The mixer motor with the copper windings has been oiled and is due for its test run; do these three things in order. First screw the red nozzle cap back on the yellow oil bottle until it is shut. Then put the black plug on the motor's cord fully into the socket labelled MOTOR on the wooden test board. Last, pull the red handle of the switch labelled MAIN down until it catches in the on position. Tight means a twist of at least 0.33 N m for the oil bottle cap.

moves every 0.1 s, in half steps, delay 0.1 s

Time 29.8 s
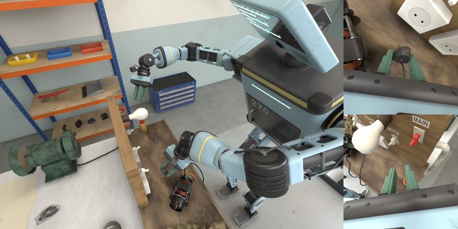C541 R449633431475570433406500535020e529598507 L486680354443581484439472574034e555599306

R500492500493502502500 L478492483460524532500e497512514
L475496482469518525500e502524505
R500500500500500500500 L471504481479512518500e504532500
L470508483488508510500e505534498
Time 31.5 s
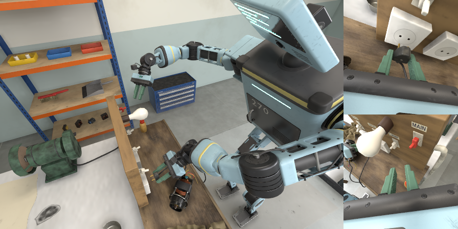C541 R449632431473567431407500536020e531598509 L476680348422557475460484590034e556606308

L489500494
L486498493
L484498492
L484498492
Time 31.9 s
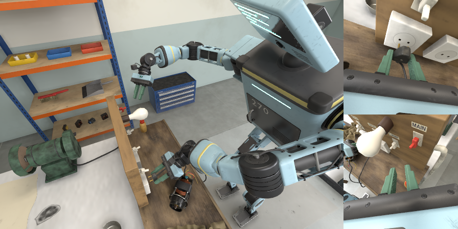C541 R449632431473567431407500536020e531598509 L473680347421557475460484590034e556606309

L488498493
L491498495
L493500495
hold
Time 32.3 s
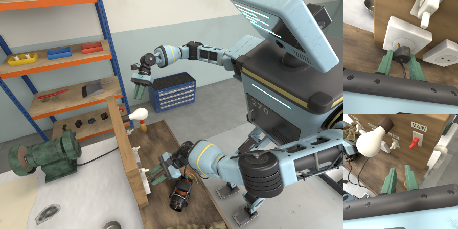C541 R449632431473567431407500536020e531597509 L471680345421557475460484590034e556606309

L498500499
hold
hold
hold
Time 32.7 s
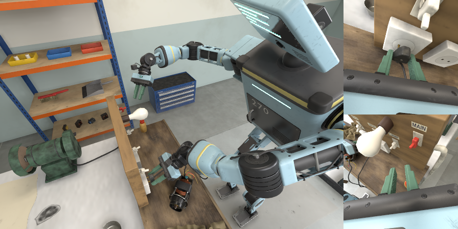C541 R449632431473567431407500536020e531597509 L471680345421557475460484590034e556607309

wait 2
L496500499
L494500498
L491500497
L489500494
L486502493
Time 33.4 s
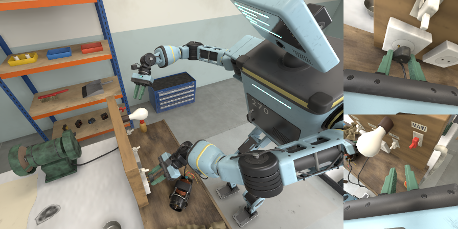C541 R449632431473567431407500536020e531598509 L470680345421557475460484590034e556607309

L481502489
L481502489
L481502489e497498509
R496502499 L477504487
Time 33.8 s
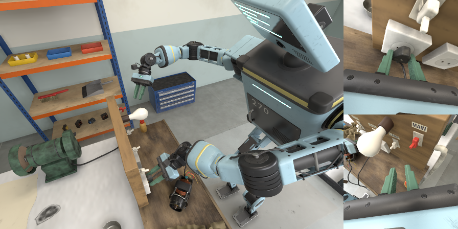C541 R450632431473567431407500536020e531598509 L468680344421557475460484590034e555607310

L483504489
hold
hold
L488502491
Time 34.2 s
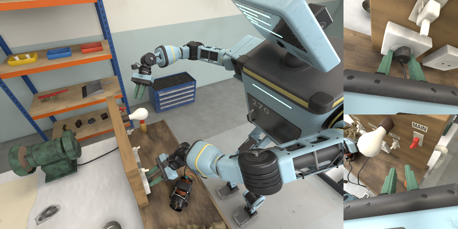C541 R450631431473567431407500536020e531598509 L468680344421557475460484590034e555607311

L492502493
L498502495
L501500498
L504500500
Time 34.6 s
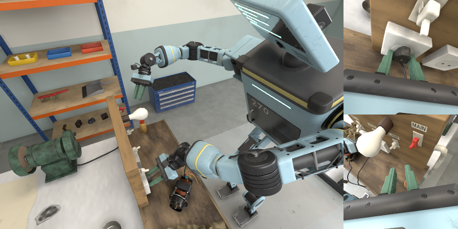C541 R449632431473567431407500536020e531598509 L468680344421556475460484590034e555607310

hold
L506500500
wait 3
L506500500500498500509
L508498501
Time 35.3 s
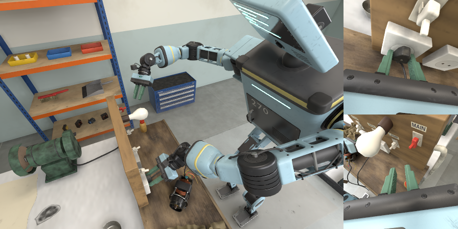C541 R449632431473567431407500536020e531598509 L468680344421556475460484590034e555607310

R501500498 L510496502500500500515
R496500494497500501500 L519486505
R490498488492502504493 L525474507
R482498480487504506500 L536458513e498462482
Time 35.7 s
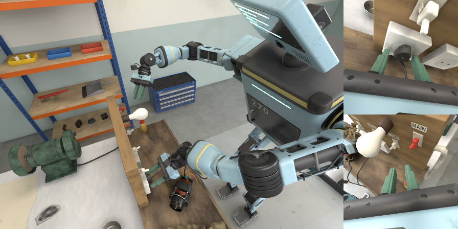C541 R448632430473566430407500536020e530598508 L471678345421556475460484590050e556604307

R476496474483506506490 L547444517500498500506e499450478
R471494470480506508500 L553428519e503444474
R468496467479506509494 L557420519500500500504e505442476
R469496469479506509500 L551422517e505442481
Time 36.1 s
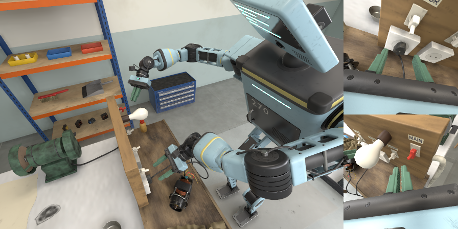C541 R444631425468556424408500539006e528601506 L480667348421556475460484590056e556596303

R474496473482506508500 L545432517e506452485
R481498482487506506500 L532450512e503466491
R490496488492504504500 L519468507
L509486503
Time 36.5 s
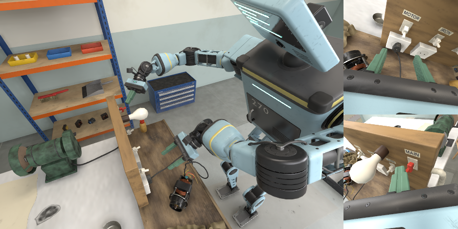C541 R438630420461544419410500543000e526604503 L489652351421556475460484590060e557585300

R499498497499500502500
hold
R500500500 L500502500
hold
